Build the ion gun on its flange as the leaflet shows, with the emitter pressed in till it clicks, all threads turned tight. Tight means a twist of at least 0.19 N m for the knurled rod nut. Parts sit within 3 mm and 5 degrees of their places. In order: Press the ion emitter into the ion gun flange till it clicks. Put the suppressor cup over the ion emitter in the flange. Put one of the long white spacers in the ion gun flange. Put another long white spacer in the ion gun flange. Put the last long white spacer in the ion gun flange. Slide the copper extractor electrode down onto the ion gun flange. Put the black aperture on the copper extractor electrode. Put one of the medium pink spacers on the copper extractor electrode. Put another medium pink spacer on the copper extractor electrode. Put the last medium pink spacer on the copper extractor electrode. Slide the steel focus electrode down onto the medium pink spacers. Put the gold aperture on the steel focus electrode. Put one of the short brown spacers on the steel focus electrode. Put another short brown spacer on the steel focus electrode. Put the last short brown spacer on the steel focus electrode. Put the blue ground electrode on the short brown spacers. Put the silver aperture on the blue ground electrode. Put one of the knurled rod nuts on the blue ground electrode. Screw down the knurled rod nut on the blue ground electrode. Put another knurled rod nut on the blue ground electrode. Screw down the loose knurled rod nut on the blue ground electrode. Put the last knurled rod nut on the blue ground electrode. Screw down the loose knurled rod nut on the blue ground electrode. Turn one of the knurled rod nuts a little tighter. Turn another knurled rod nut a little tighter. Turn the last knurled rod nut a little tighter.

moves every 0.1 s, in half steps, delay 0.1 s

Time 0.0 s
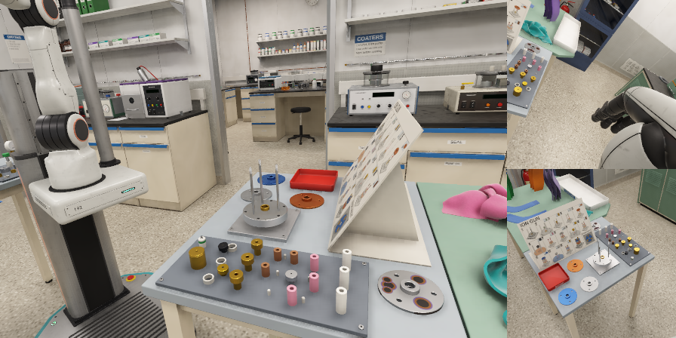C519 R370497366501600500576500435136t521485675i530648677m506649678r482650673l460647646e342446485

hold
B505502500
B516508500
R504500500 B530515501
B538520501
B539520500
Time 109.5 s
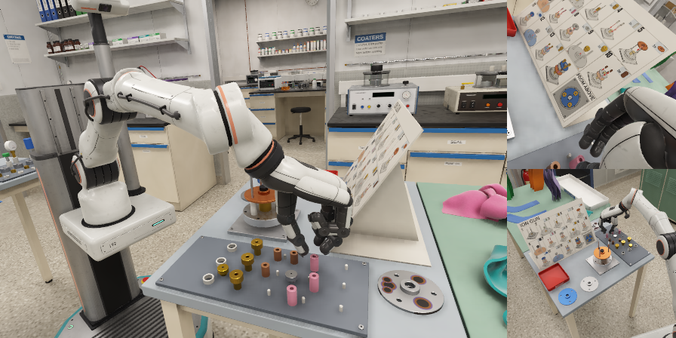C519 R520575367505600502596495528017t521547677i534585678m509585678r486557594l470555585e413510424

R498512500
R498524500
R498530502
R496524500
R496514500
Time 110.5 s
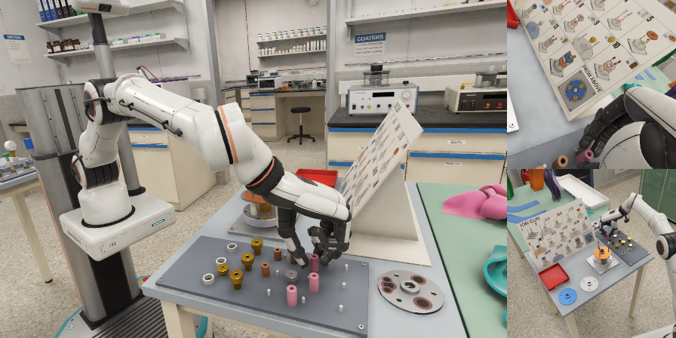C519 R520582367505600502596495528013t522549677i534584678m509584678r486557594l470555585e413510423

Rt500506500i500496500m500494500
Rt500501499i500495500m500499499
Rt500502499i500499500m500498499
Rt500507498i499499499m500496498r500500499l500500499
Rt501512497i499498499m500494498r500500496l501500496
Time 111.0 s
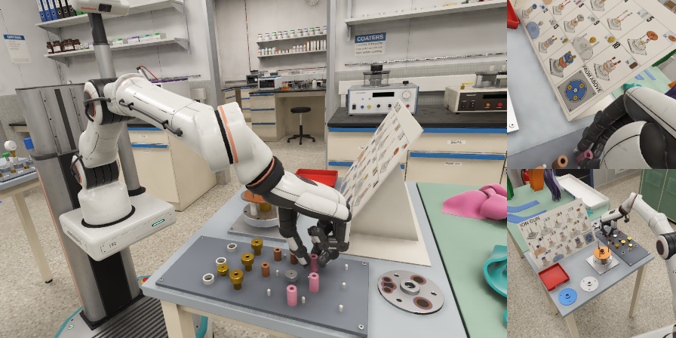C519 R520582367505600502596495528007t521552677i534580678m509580678r486557594l470555585e413510423

Ri499497499
Rt500509497i499496499r500500496l502501496
Rr500500496l501501496
Rr500501496
Ri499496498r500501496l500501497
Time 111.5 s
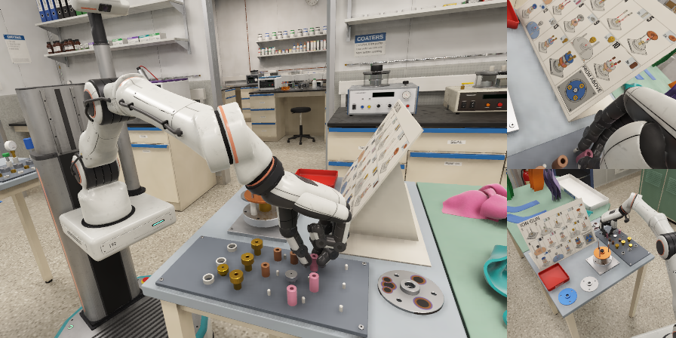C519 R520582367505600502596495528005t522554677i533581678m509579678r486557587l470556579e413510423

R498494502r500501496l500501497
R498482502
R498466504m499495498r500501496l500501497
R494446523500498500500
R485432545500494500500
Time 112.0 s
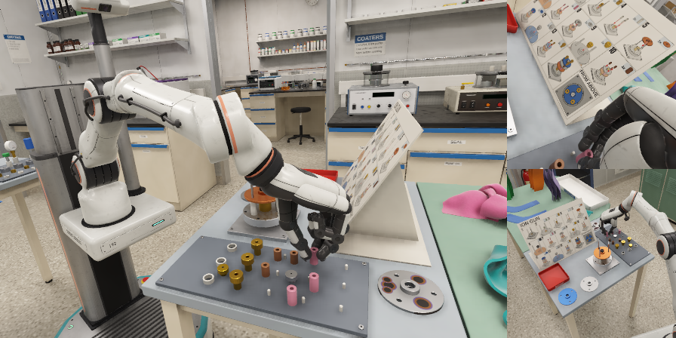C519 R520577368505600502596495528005t522554677i533581678m509579678r486558582l469558574e413509424

R479426566500490500500t501510497r499502498l500501498
R474428580500488502500t501511497i499495499m500494498
R472430586500486502500t501512496m500494497r499502499l500501499
R472430586502486502500i499494498m500493497
R474430584502486502500
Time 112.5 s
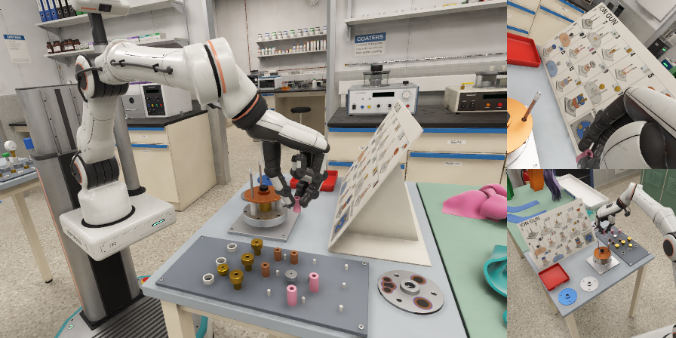C519 R514558387505600502592494538004t522554676i533581678m509579678r486560579l469559572e405496435

R474430584502486502500
R474434584502486502500
R473446578502488502500
R478466564502490502500
R485486541502494502500
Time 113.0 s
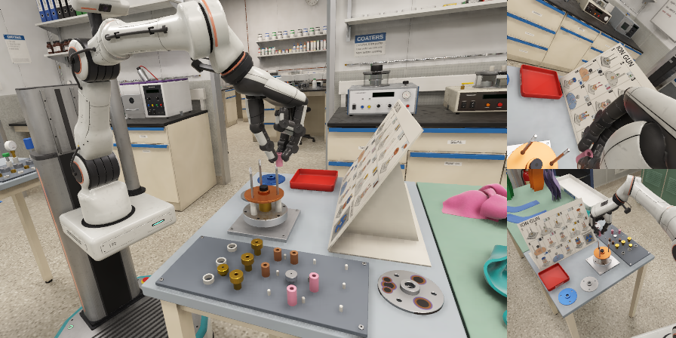C519 R508542409505600502587495548004t522554676i533580678m509579678r485561579l469559572e396486448

R493498521
R497500508502498502500t500510497i499496498m499494497
Rt500508498i499497499m499495498
hold
R498498498502500500500
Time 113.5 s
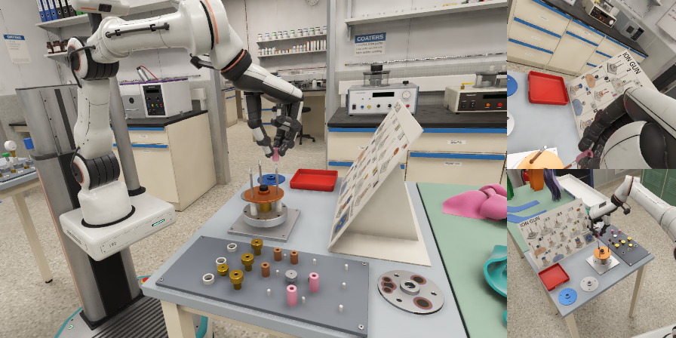C519 R507541413504600503586495550005t522554677i533581678m508579678r485561579l469559572e394484451

R498500500i500496499
R496504502500500498500
R496506504
R496506502
R498506500
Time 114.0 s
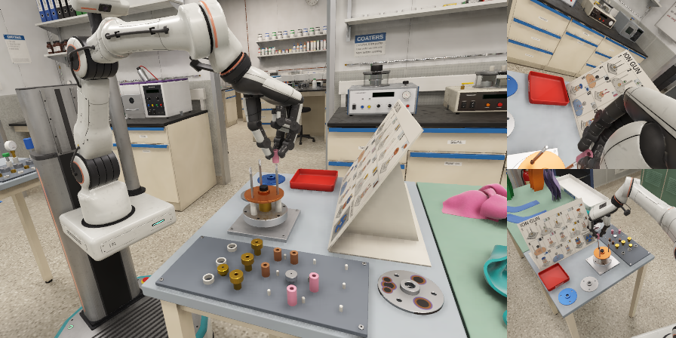C519 R507542414505600503586494550004t522554677i534581678m508579678r485561579l469559572e394484451

R498506500
R496506500
R496506500
hold
hold
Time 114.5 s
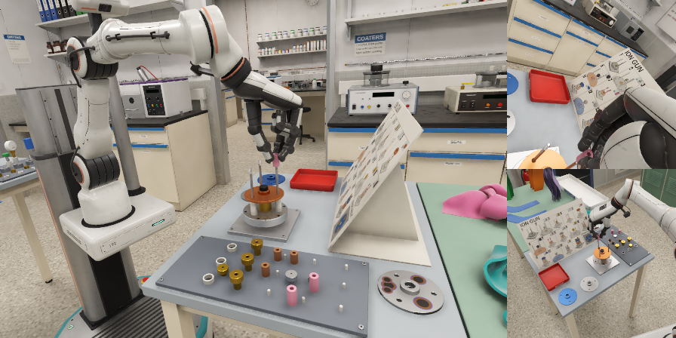C519 R507545414505600503586494550004t522554677i534581678m508579678r485561579l469559572e394484451

hold
R498514502
R498536502
R498560500
R496574500t500509497i499496499
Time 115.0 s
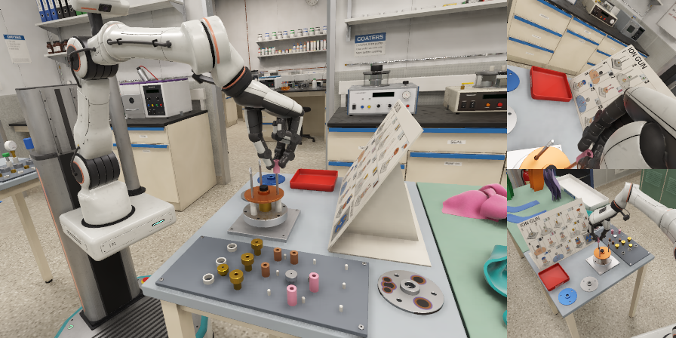C519 R507550414505600503586494551004t521554677i534580678m508579678r485561579l469559572e394484451

R496564500500500498500t500511496i499495498
R496542500t500512496m500494497
R496516500
hold
hold
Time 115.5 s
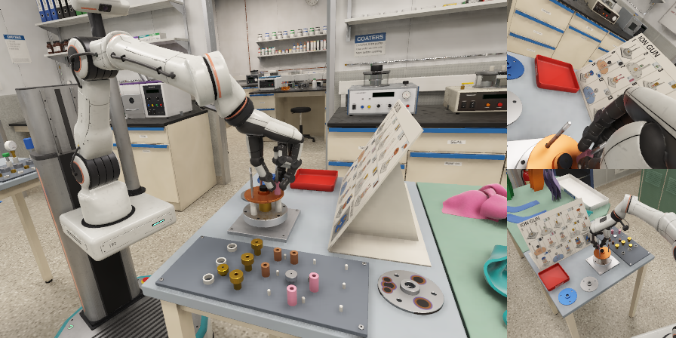C519 R507563414505600503586494550004t521554676i534580677m509579678r485561579l469559572e395485450

R498498502t501509498i499496499m500495498
R498500502t500503499i500499499m500498499
Rt500499500i500501500m500501500
Ri500502500m500501500
Rt500499500i500502500m500502500
Rt500498500i500503500m500503500
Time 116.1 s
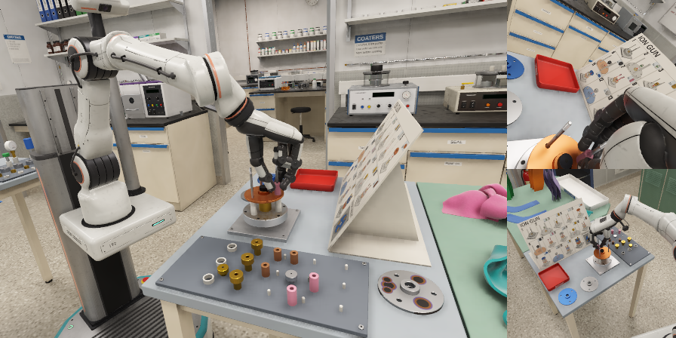C519 R507563414505600503586494550007t521552677i534581677m509580678r485561579l469559572e395485450

Rt500496500i500504500m500505500
Ri500501500
Rm500503500r500499502l500499502
Ri500500501r500499505l501498505
Rr500499505l502496506
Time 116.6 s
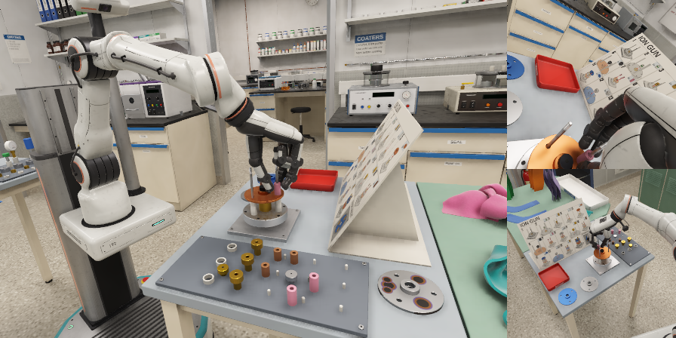C519 R507563414505600503586494551015t521548677i534584677m509585678r486560580l468559572e395485450

Rr500498509l501498507
hold
Rr500499507l500500504
Ri500501500r500500503
R498496500r500500502l501500502
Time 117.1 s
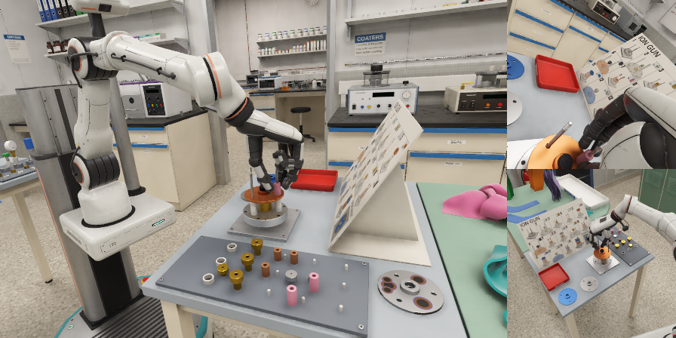C519 R507563414505600503586494551016t521548677i534585678m509586678r486557591l469556582e395485450

R498482500r500500501l501500502
R498464500
R496434500
R498412498
R499410490498504500500
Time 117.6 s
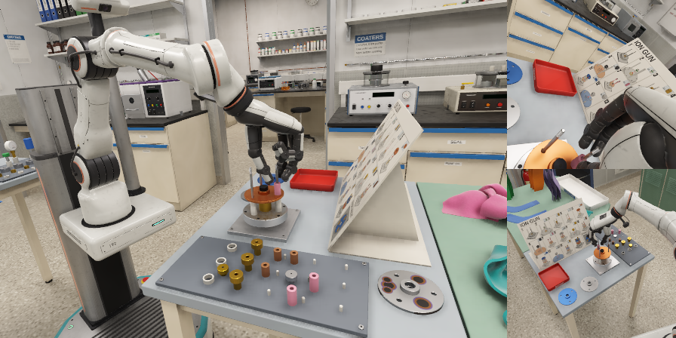C519 R507555414506600503586494551016t521548677i534586678m509586678r486557594l470556584e394484451

R502428478500508502500
R505456462500512502500
R508486445500516500500
R511520431500522500500
R512546421500526500500
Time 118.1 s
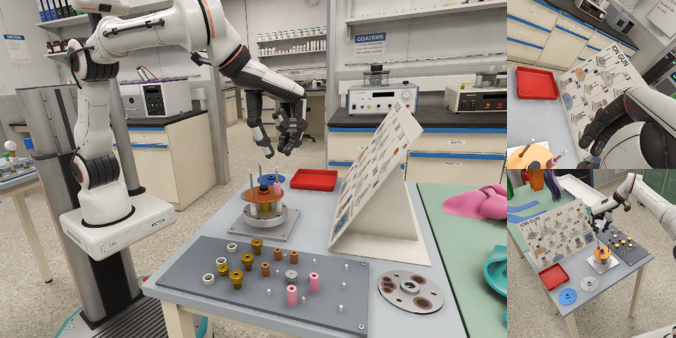C519 R508540406505600502590495543016t521548677i534586678m509586678r486557594l470556584e396486448

R514560417500528498500
R514562413500528498500
R514564411498528498500
R514564411498530498500
R514562411498530498500
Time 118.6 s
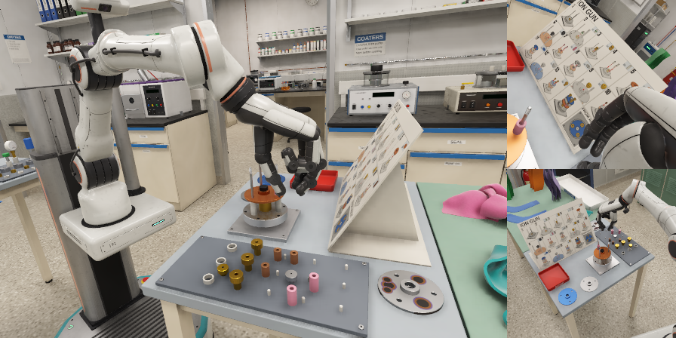C519 R513555382505600502598495518016t521548677i534586678m509586678r486557594l470556584e401492439

R514562413498528498500
R514562415496528498500
R515556423496526498500
R510540443496518498500
R504524466496512498500
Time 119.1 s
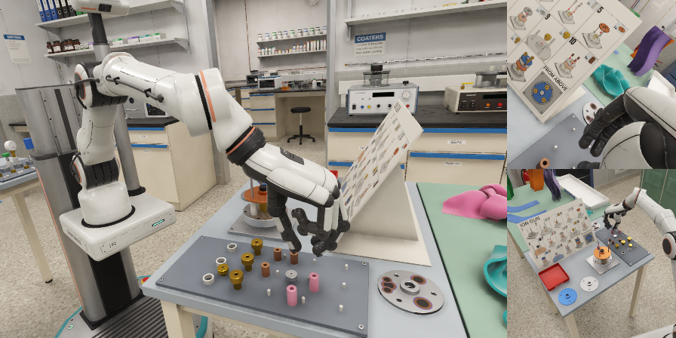C519 R517572359504600501600496492016t521548677i534586678m509586678r486557594l470556584e408502428

R501508486
R500500496498502498500
hold
hold
R498512502
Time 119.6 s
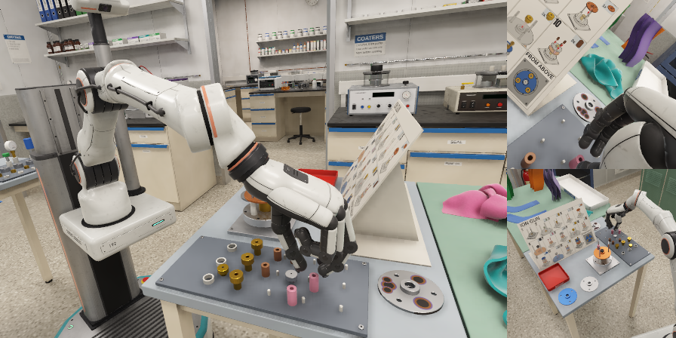C519 R518575354505600500599495486016t521548677i534586678m509586678r486557594l470556584e409504426

R498524502
R500530500
R498526500
R498514502
R498502502
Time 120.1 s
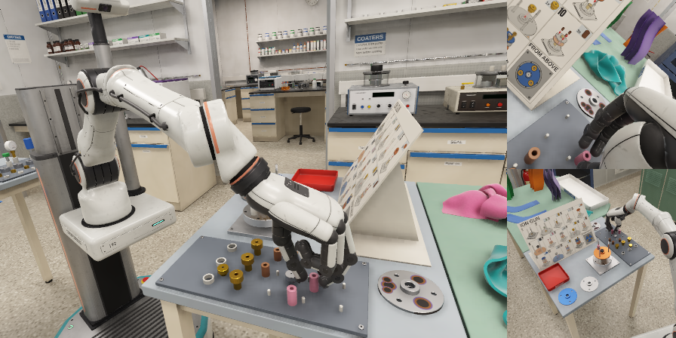C519 R518581354505600500599495487016t521548677i534586678m509586678r486557594l470556584e409504426

hold
hold
Rt501503500i500496500m500496500
Rt501506500i500494500m500494500
Ri499494500m500494500
Rt500505500i499493500m500494500
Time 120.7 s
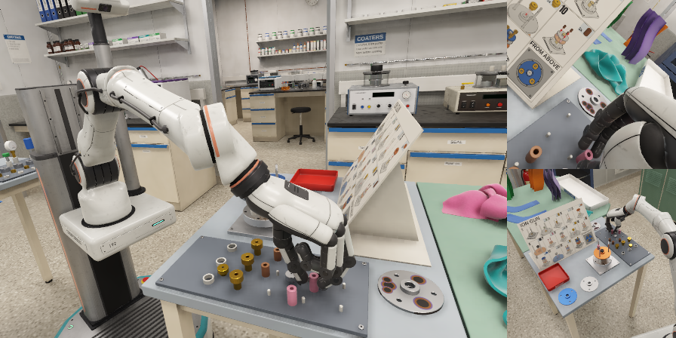C519 R518582354505600500599495486010t521551677i534582678m509583678r486557594l470556584e409504426

Rt500501499i500498499m500498499
Rt500506498i499497498m500497498r500500499l500500499
Rt501512496i499496498m500496497r500500496l501500496
Rt501514495i499494498m500495497
Rt501513496r500500496l501501496
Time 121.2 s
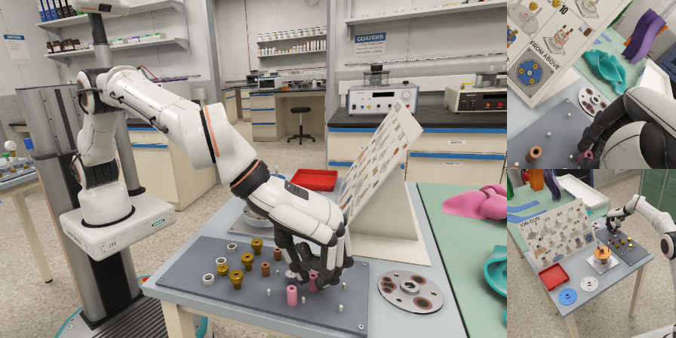C519 R518582354505600500599495486005t522553677i534579678m509579678r486557592l470556583e409504426

Rm500494498r500500496l501501496
Rr500501496
Rr500501496l500501497
Rm499494497r500501496l500501497
R498496500
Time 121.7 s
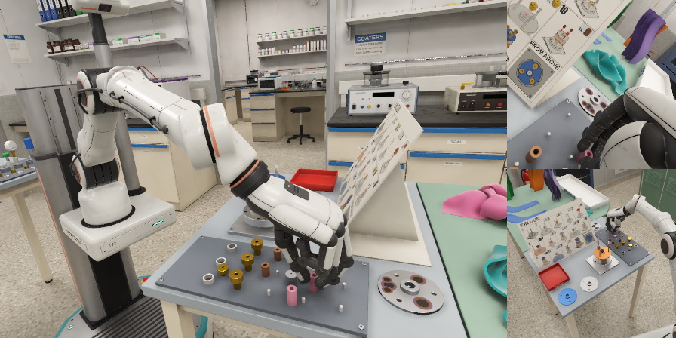C519 R518582354505600500599495486004t522554676i534579678m509580678r486558586l470557577e409504426

R498482500r500501496l500501497
R496466506
R486450527500506500500
R475442550500512500500r499502498l500501499
R467438571498516500500
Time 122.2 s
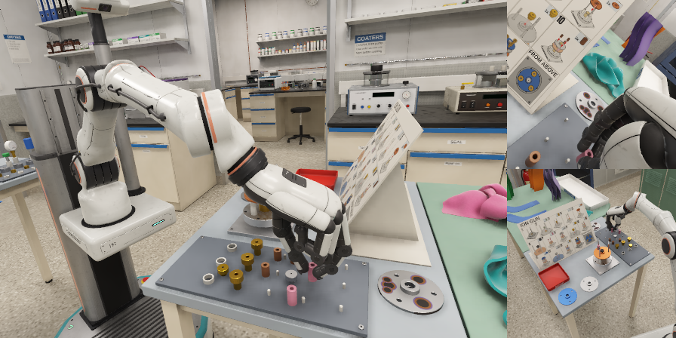C519 R517576356505600500599495485004t522554676i534579678m508579678r486559581l469559573e407501429

R460440583498520500500
R458442589500520502500
R458440589500520502500
R458440589500522502500
R458442589502520502500
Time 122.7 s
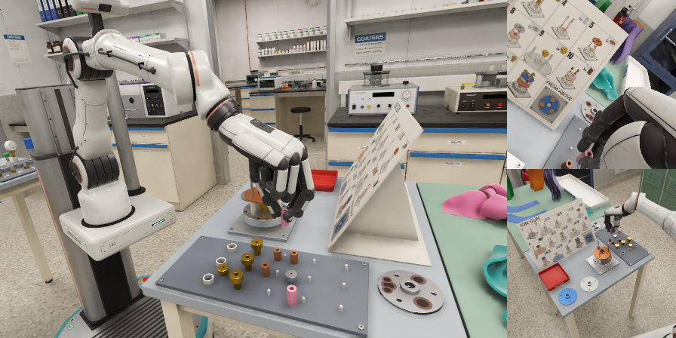C519 R507560378506600498594494466004t522554676i534579678m508579678r486560579l469560572e391483450

R458442589502520502500
R458442591500520504500
R458444587500520504500
R462452581502518504500
R472472560502514504500
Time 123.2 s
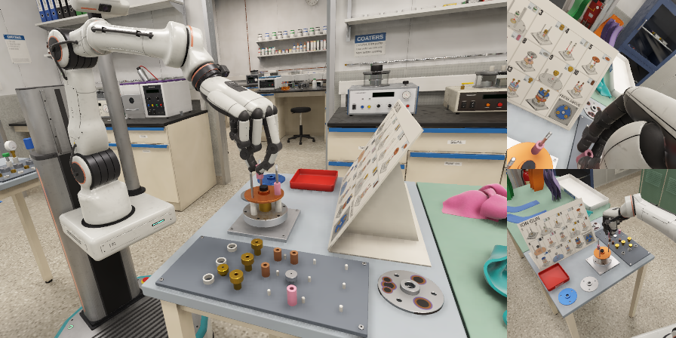C519 R496545402506600497585493448004t522554676i534579678m508579678r486560579l469560572e371476468

R481490539502508504500
R491498517502504502500
R496498504
hold
hold
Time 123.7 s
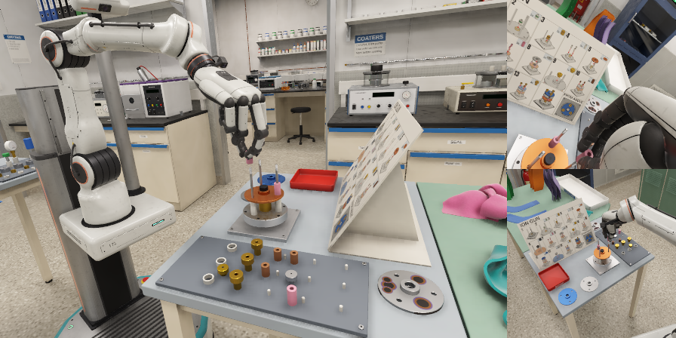C519 R491541412505600497581494441004t522554676i534579678m508579678r486560579l469560572e364476473

R498500500500500502500
hold
R500500500
R500504498t500511497i498493498r500501500
R498508500500500498500
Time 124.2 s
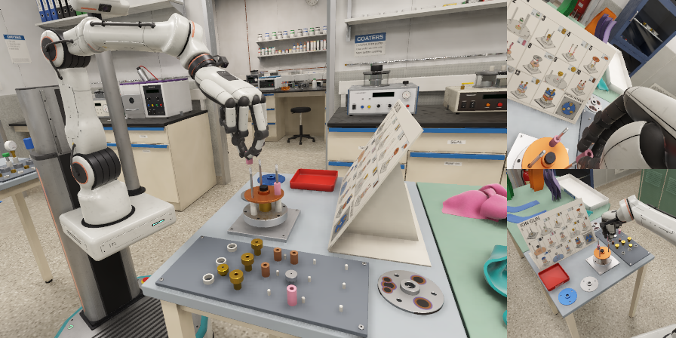C519 R491541412504600497581495441004t522554676i534579678m508579678r486560579l469560572e365476472

R498510500
R498510500
R498510500
R498506500
R498502500
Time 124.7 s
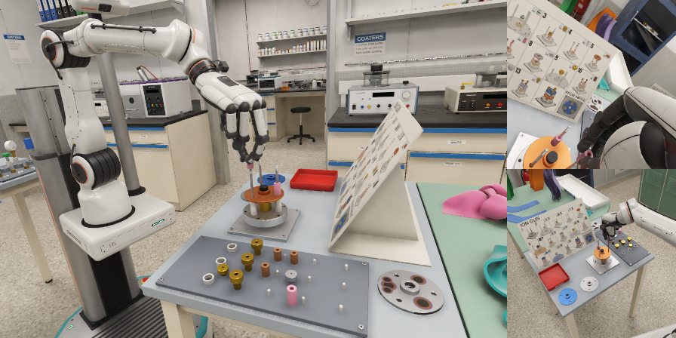C519 R491544412505600497581494441004t522554677i534579678m508579678r486561580l469560572e365476472

hold
hold
hold
R498514498
R498536498
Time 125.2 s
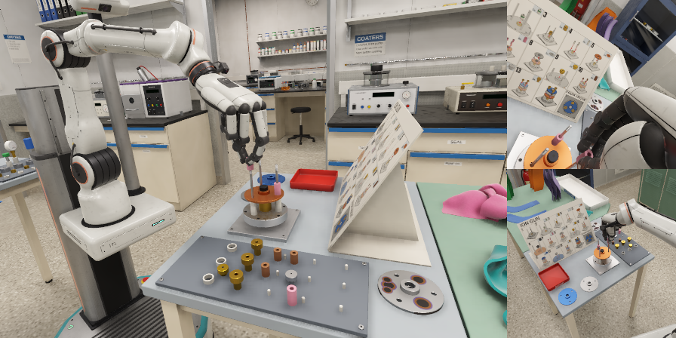C519 R491545412505600497581494441004t522554677i534579678m508579678r486561580l469560572e365476472

R498562500
R498576500
R498564500
R496540500
R496518500500498498500
